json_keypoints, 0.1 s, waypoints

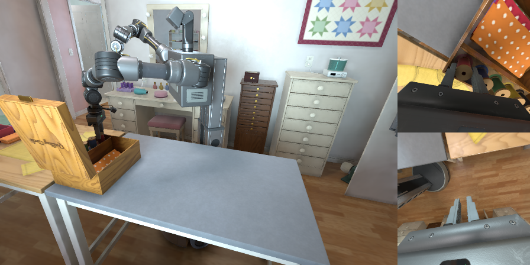R 429 -300 332, 0 1 -100, 87 -50 0, 15. L 556 113 123, 0 0 -100, 24 97 0, 35. Base. Camera 375 1159 590, -30 -85 -42, -95 32 3
{"right": {"points": [429.6, -300.6, 452.1, 414.2, -291.1, 332.2, 444.5, -308.6, 332.0]}, "left": {"points": [555.4, 113.6, 243.0, 562.0, 139.9, 122.9, 549.0, 86.8, 123.0]}, "base": [0.0, 0.0, 0.000]}

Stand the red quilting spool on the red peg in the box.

{"right": {"points": [429.5, -299.9, 452.2, 414.5, -290.6, 332.2, 444.7, -308.3, 332.2]}, "left": {"points": [555.5, 113.5, 242.8, 563.7, 144.6, 122.8, 547.5, 82.1, 122.8]}}
